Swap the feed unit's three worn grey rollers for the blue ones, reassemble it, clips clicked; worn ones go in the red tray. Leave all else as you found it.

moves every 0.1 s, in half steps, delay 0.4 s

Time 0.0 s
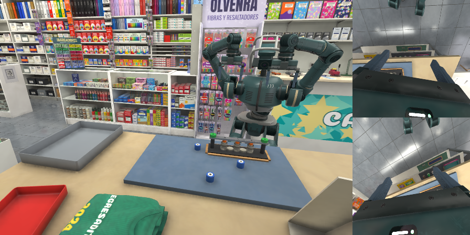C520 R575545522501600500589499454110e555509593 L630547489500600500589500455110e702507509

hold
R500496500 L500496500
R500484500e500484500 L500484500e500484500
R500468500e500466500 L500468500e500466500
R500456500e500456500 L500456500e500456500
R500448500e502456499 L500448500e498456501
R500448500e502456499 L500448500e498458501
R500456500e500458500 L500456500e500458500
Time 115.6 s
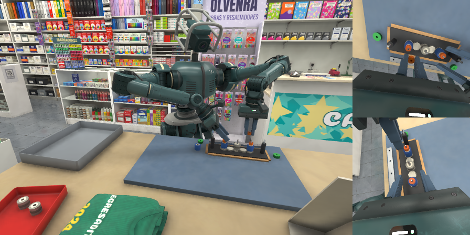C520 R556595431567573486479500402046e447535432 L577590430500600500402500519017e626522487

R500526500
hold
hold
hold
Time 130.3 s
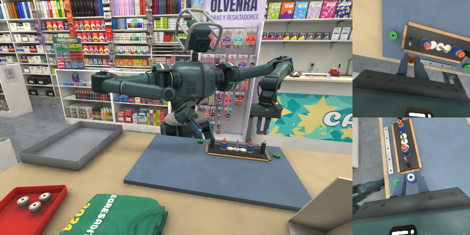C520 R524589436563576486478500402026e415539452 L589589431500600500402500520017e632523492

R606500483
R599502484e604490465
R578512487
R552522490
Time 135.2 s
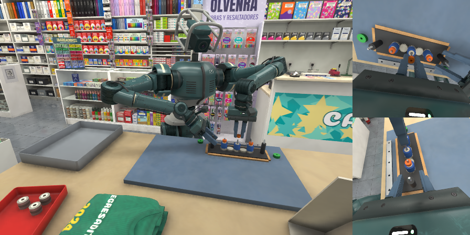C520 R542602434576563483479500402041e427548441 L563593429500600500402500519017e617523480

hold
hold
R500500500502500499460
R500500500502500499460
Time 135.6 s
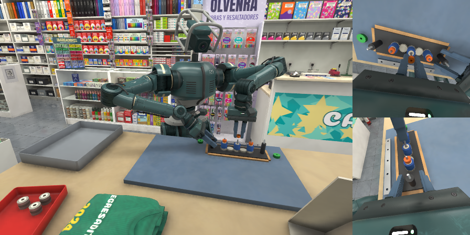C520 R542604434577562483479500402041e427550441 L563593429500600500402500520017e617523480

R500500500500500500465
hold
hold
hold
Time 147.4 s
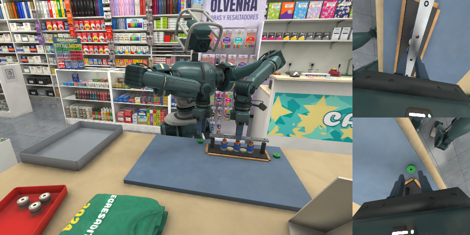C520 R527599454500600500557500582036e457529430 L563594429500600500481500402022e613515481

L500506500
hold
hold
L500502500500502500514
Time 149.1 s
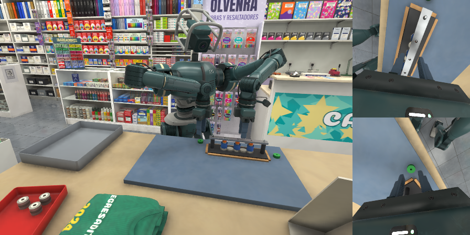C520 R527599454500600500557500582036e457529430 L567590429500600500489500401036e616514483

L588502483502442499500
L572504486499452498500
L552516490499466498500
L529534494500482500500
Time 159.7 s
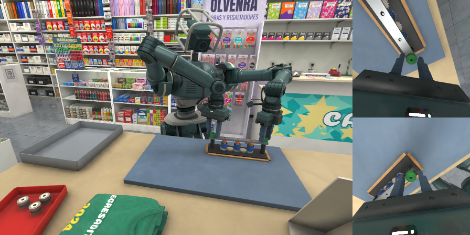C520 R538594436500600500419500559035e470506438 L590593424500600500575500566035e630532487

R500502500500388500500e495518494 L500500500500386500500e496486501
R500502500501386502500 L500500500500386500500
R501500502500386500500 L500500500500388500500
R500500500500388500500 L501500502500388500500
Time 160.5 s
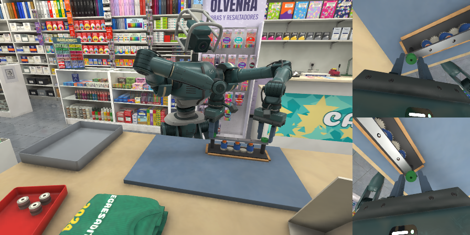C520 R538594436500600500451500413035e466516433 L590593424500600500425500567035e629527487

R500500500501388502500 L500500500500388500500
R501500502500388500500e497512497 L500502500500388500500
R500500500500386500500 L500500500500386500500
R500500500500386500500 L500498500500386500500
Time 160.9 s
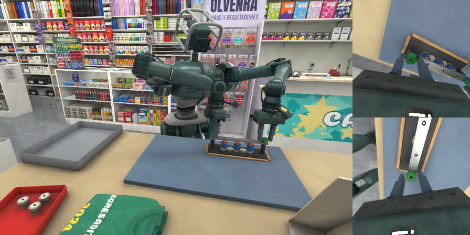C520 R538594436500600500523500403035e465520431 L590593424500600500400500499035e628524487

R500502500500388500500e497512497 L500500500500388500500
R500500500500388500500 L500500500502388499500
R498500501500388503500 L501500502502386499500
R498500501500388503500 L500500500499386498500e486476499
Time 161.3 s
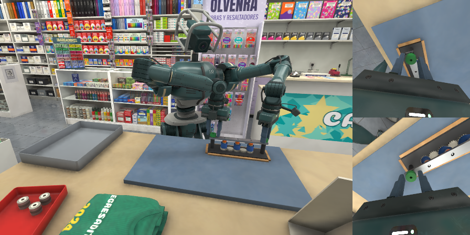C520 R538594436500600500593500462035e464524431 L590594423500600500443500418035e626521487

R500500500500394500500 L500500500499394498500
R499500498500434500500 L500498500500434500500
R500500500500476500500 L500500500
hold
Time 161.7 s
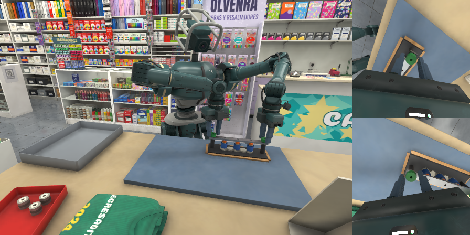C520 R538594436500600500594500534035e464527430 L590593424500600500513501401035e625518487

L500500500500500500500
L500500500
hold
R500500500500500500465 L500500500500500500465
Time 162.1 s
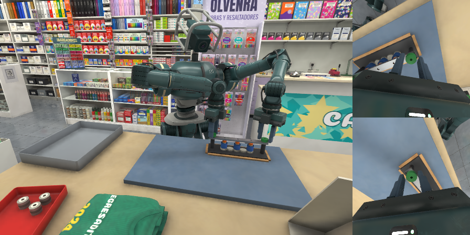C520 R538594436500600500557500582035e463528429 L590593423500600500568500426035e623515487

hold
hold
hold
hold
hold
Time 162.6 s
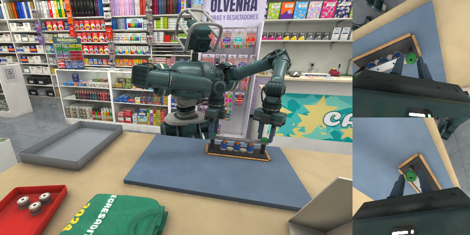C520 R538594436500600500557500582035e464528429 L590593424500600500568500427033e623515487

hold
hold
R500502500500508500500 L500500500500508500500
R502502499500546500500e504490502 L500500500500548500500
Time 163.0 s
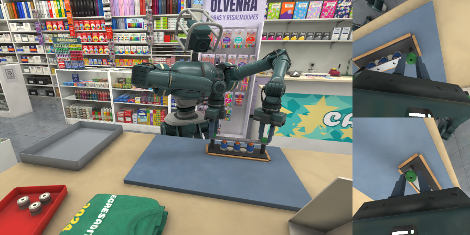C520 R538594436500600500557500582031e464528429 L590593424500600500568500427025e623515487

R502502499500588500500 L500502500500590500500
R502502499500610500500 L500502500500610500500
R502502499499614498500e503488503 L500502500501612502500
R502502499499614498500 L500502500501612502500
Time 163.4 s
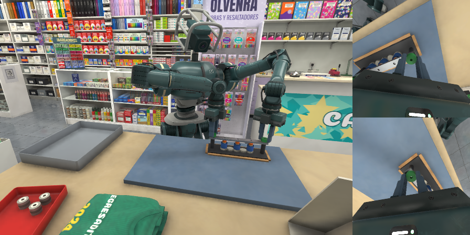C520 R538594436500600500562500578024e464528429 L590593424500600500563500422025e623515487

R502502499499614498500 L500502500500614500500
R502502499499612498500e501484504 L500502500500614500500e507514499
R500502497499612498500 L500502500501612502500
R500502497499612498500 L500502500501612502500
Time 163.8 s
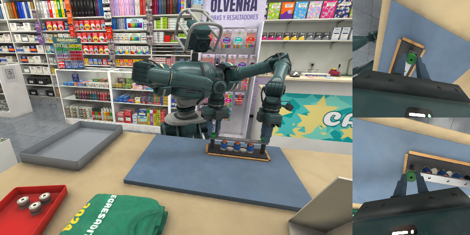C520 R538594436500600500598500520024e464526430 L590593424500600500498500400025e625519487

R500502497499612498500e502482506 L500502500500612500500
R499502498497614500500 L500502500500614500500
R499502498497614500500 L500502500501614502500e502506499
R499502498497614500500 L500502500501614502500
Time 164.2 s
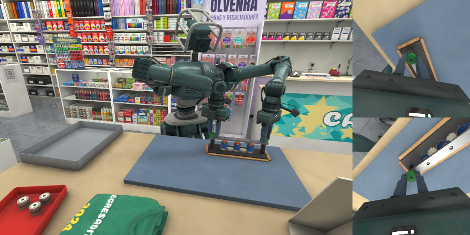C520 R538594436499600501573501432024e465523431 L590593424500600500417500444025e627522487

R499502498497612500500 L500502500500612500500
R499502498497612500500e505476509 L500502500500612500500
R499502498497614500500 L500502500501614502500
R499502498497614500500 L500502500501614502500
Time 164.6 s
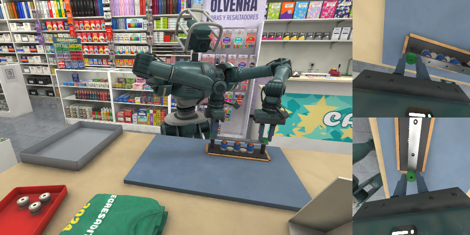C520 R538594436500600501497501400024e466519432 L590593424500600500403500525025e628525487

R499502498498612501500 L500502500502612499500
R497502500498612501500 L500502500502612499500
R498502501498612501500e513472512 L500502500501612502500e500506497
R498502501498614501500 L499502498503614500500
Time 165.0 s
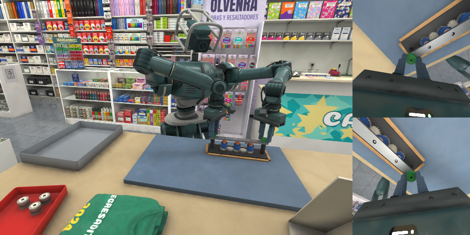C520 R538594436500600501423501436024e466515433 L590593424500600500454500589025e629528487

R498502501498614501500 L499502498502614499500
R498502501500612500500 L499502498500614500500
R498502501500612500500e517470517 L499502498501612502500
R498502501500614500500 L499502498500614500500
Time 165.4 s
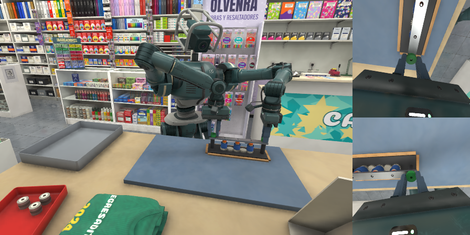C520 R538594436501600500401500514024e468510435 L590594424500600500536500593025e630530487

R498502501500606500500 L499502498500606500500
R500502500500566500500 L499502498500566500500
L499502498500524500500
hold
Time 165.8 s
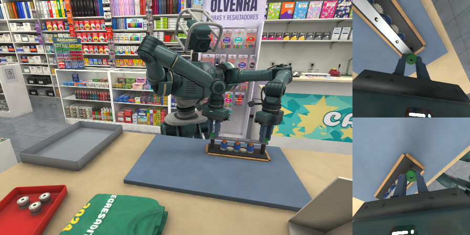C520 R538594436500600500445500584024e471505438 L590594424500600500594500535025e630532487

R500502500500500500500
hold
R500502500500500500511 L499502498500500500510
hold
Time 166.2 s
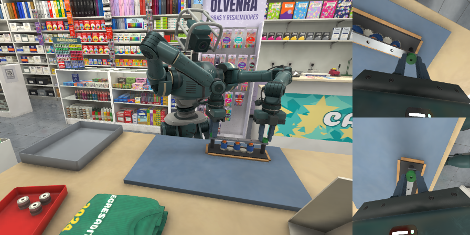C520 R538594436500600500482500598024e473501441 L590594424500600500600500495025e631534487

hold
L500498500500498500500
R500500500500492500500 L500498500500490500500
R500500500500452500500 L500498500500452500500e498488501
R500498500500410500500 L500500500500412500500
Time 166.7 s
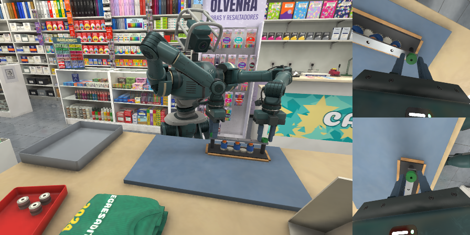C520 R538594436500600500483500599035e473501441 L590594424500600500600500495035e630534487

R500498500500392500500 L500500500500392500500
R502500499500388500500 L500500500499388498500
R502502499501386502500 L500500500499386498500
R500500500500388500500e492524488 L500500500500386500500
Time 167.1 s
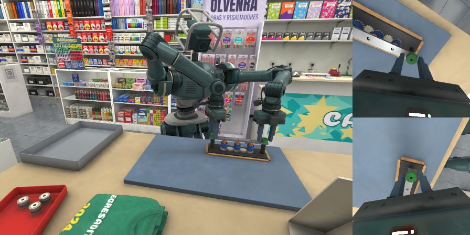C520 R538594436500600500468500595035e472502440 L590594424500600500599500511035e630533487

R500500500500388500500 L500500500500388500500
R500500500500386500500 L500500500500388500500e496482501
R502500499500386500500 L500500500500388500500
R502500499500388500500 L500500500500386500500
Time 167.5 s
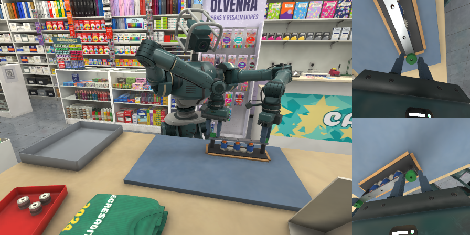C520 R538594436500600501409500540035e469509436 L590594424500600500560500580035e630531487

R500500500500388500500e495516494 L500500500499386498500
R500500500500388500500 L500500500499388498500
R501500502500386500500 L500500500500388500500
R500502500500388500500 L500500500500388500500
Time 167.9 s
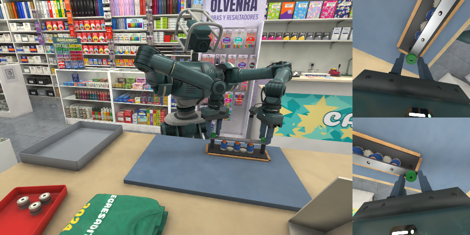C520 R538594436500600500405500468035e467514434 L590594424500600500490500600035e629528487

R500500500501388502500e496512495 L500500500499386498500
R500500500500388503500 L501500502499386498500
R501500502500386500500 L501500502500388500500e493480501
R500502500500386500500 L500500500500388500500
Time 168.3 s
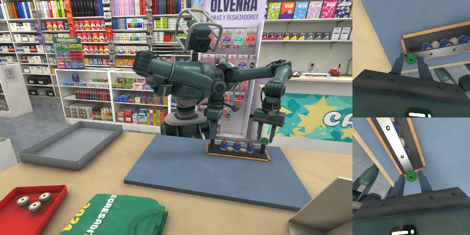C520 R538594436500600500471500404035e466518432 L590594424500600500413500550035e629527487

R499500498500388500500 L499498498500386500500
R500500500501388502500 L500500500500386500500
R500500500501386502500e497512497 L500500500500386500500
R500500500500386500500 L500500500500388500500
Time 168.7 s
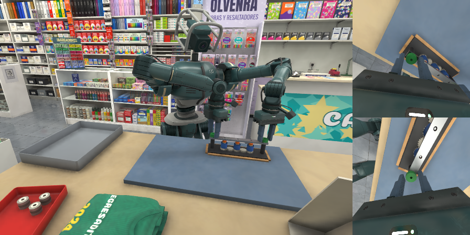C520 R539594436500600500552500415035e465521431 L590594424500600500405500468035e628524487

R498500501500388500500 L500500500499388498500
R498500501501388502500e500512497 L500500500500388497500
R500500500501388502500 L500500500500388500500
R500500500500394500500 L502500499500394500500
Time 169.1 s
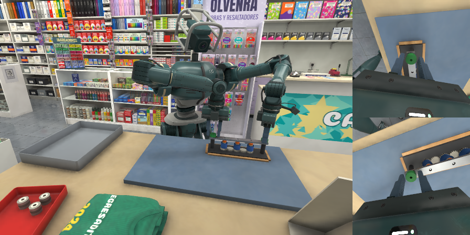C520 R538594436500600500598500482035e464525430 L590594424500600500462500408035e626520487

R500500500500434500500 L501500502500434500500
R500500500500476500500 L500498500500476500500
hold
L500500500
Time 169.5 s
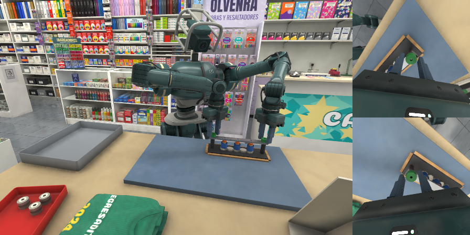C520 R538594436500600500579500562035e464528429 L590594423500600500543500410035e624517487

R500500500500502500465 L500502500500500500464
hold
L500500500
hold
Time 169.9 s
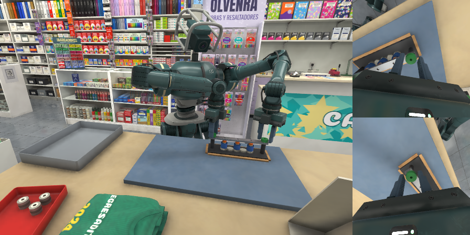C520 R538594436500600500557500582035e464529429 L590594424500600500568500427035e623515487

R500500500500508500500e501492502 L500500500500508500500
R500500500500546500500e503486503 L500500500500548500500
R500502500500588500500 L500500500500590500500e506510500
R500502500500608500500 L500500500500610500500
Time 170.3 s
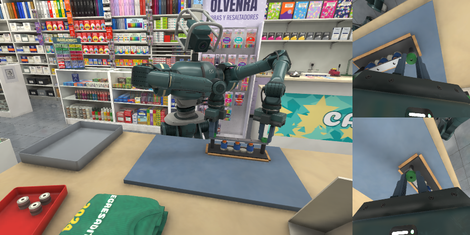C520 R538594436500600500557500582025e463529429 L590594424500600500568500427025e623516487

R502502499500614500500 L500500500500614500500
R502502499500614500500 L500500500501612502500
R502502499499612498500e503486503 L500500500501612502500
R502502499497612500500 L500500500501614502500
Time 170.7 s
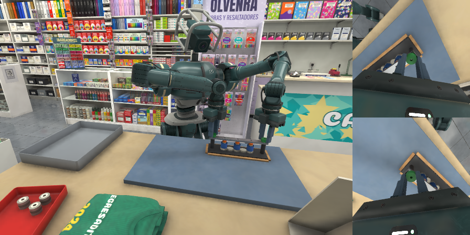C520 R538594436500600500581500558024e464527430 L590594424500600500539500408025e624517487

R502502499497614500500 L500500500500614500500
R500502497499614498500e504484505 L500500500500612500500
R499502498499612498500 L500500500500612500500
R499502498499612498500 L500500500501614502500e503508500
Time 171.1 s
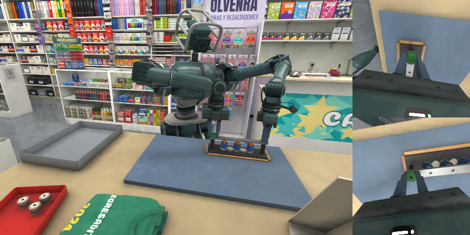C520 R538594436500600501598500478024e464525430 L590594424500600500457500410025e626521487

R499502498497614500500 L500500500501614502500
R499502498497614500500e504476507 L500500500500612500500
R499502498497612500500 L500500500500612500500
R499502498497612500500 L500500500501614502500
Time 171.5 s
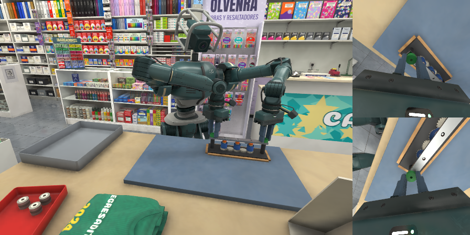C520 R538594436500600501548501412024e465522431 L590594424500600500404500472025e628525487

R499502498497612500500 L500500500501614502500
R499502498497614500500e508476509 L500500500501612502500
R499502498498614501500 L500500500501612502500
R499502498498612501500 L500500500501614502500e500508497
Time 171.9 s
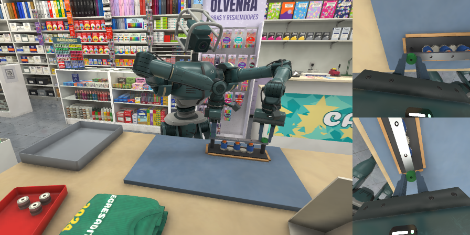C520 R538594436500600501466501406024e466518432 L590594424500600500415500553025e629527487

R499502498498614501500 L499500498503614500500
R497502500498614501500 L499500498503612500500
R498502501498612501500e516470516 L499500498502614499500
R498502501498612501500 L500500500500614500500
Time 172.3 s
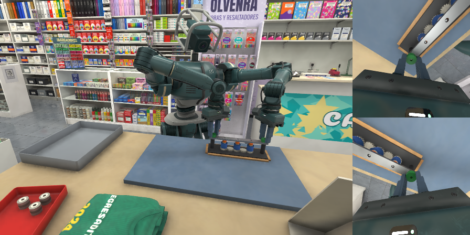C520 R538594436500600501407501463024e467514434 L590594424500600499484501599025e630530487

R498502501498612501500 L499500498500612500500e499502498
R498502501498612501500 L499500498500612500500
R498502501498606501500 L499500498500606500500
R500502500500568500500 L499500498500566500500
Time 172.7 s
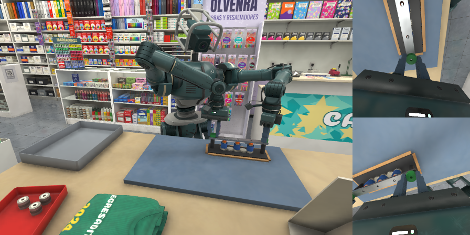C520 R538594436500600500411500545024e469508436 L590594424500600500563500577025e630532487

L499500498500524500500
hold
hold
R500502500500498500511 L499500498500500500510
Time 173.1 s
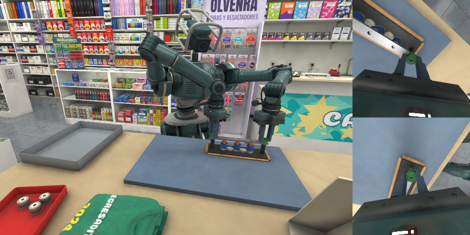C520 R538594436500600500472500596024e472503440 L590594424500600500600500506025e631533487

hold
hold
R500498500
R500498500500492500500 L500500500500492500500
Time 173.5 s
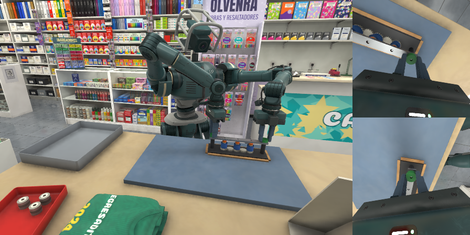C520 R538594436500600500483500599024e472502440 L590594424500600500600500495025e631533487

R500498500500454500500 L500500500500452500500
R502500499500412500500 L500500500500410500500
R500500500500392500500 L500500500500392500500e497488500
R500500500500388500500 L500500500500388500500
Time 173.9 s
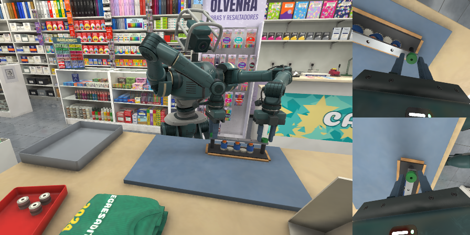C520 R538595436500600500482500598035e472502440 L590594423500600500600500495035e630533487

R500500500500386500500e492522488 L501500502500386500500
R502500499498386501500 L501502502500386500500
R502500499498388501500 L500500500500388500500
R500502500501386502500 L500500500500388500500
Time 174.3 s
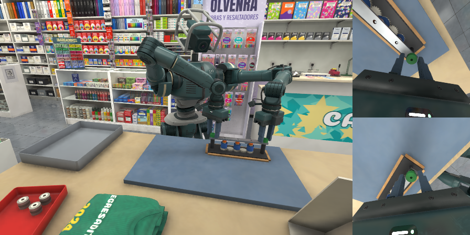C520 R538594436500600500434500575035e470506438 L590594423500600500588500548035e630532487

R500500500501386502500 L500500500500386500500
R500500500500388500500 L500500500500386500500e496482501
R500500500500388500500 L500500500499388498500
R500500500500388500500e495516494 L500498500500388497500
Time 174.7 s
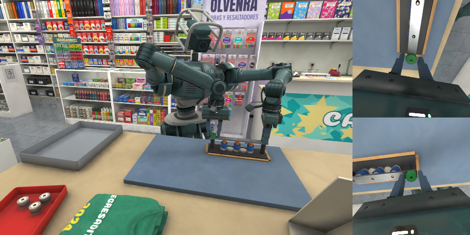C520 R538594436500600500400500500035e468511435 L590594424500600500522500598035e630531487

R502500499500386500500 L498500501500386500500
R501500502501386502500 L500500500500386500500
R500500500501388502500e496516495 L500500500500388500500
R500500500500388500500 L500500500500388500500
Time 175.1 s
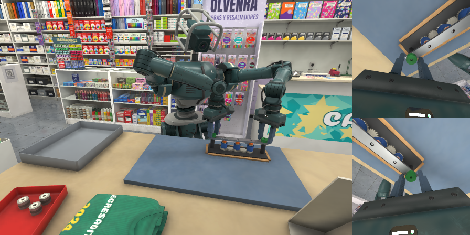C520 R538595436500600500434500425035e466517433 L590594423500600500441500581035e629528487

R500500500500388500500 L500500500499388498500
R500500500501388502500e499514496 L500500500499388498500
R500502500501388502500 L500500500500386500500
R500500500500386500500 L500500500500386500500e492482499
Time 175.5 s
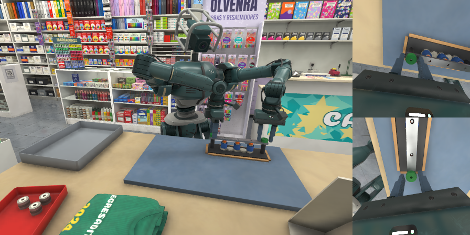C520 R538594436500600500513500401035e465520431 L590594424500600500400500510035e628526487

R498500501500386500500 L500500500500388500500
R500500500500388500500 L500498500500388500500
R500500500501388502500e499506498 L501500502500388500500
R500500500501388502500 L502500499500386500500
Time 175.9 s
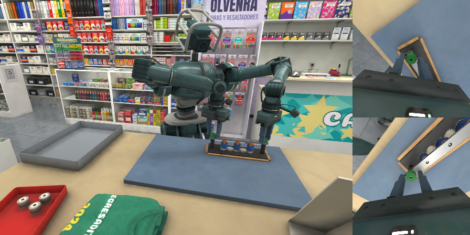C520 R538594436500600500582500443035e465524430 L590594424500600500427500432035e627523487

R500500500500386500500 L500500500502386499500e486478499
R500500500500394500500 L500500500502394499500
R500500500498434501500 L500500500500434500500
R500500500498476501500 L500500500
